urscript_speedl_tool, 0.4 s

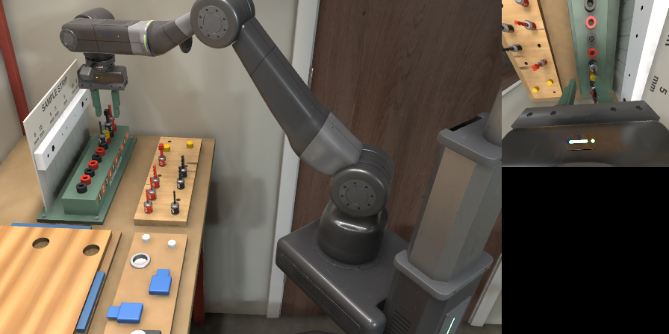R -345 595 1101, 0 100 0, -100 0 1, 36. Camera 1615, 3 56 83, 100 -5 0

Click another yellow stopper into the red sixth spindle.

speedl(in_tool([-0.066, -0.156, 0.122, 0.00, 0.00, 0.00]), a=5)
rq_move(172)
